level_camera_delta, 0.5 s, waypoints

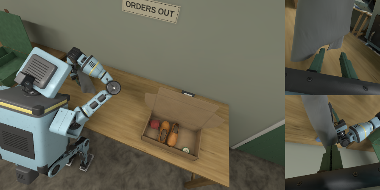R -448 724 806, -30 84 45, -92 -13 -37, 2. L -503 975 850, 55 29 -78, -82 -1 -57, 36. Base. Camera 1071, 5 79 61, 100 -6 0

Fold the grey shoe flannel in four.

R500500500500500500499 L499500500500500500500 B500500500
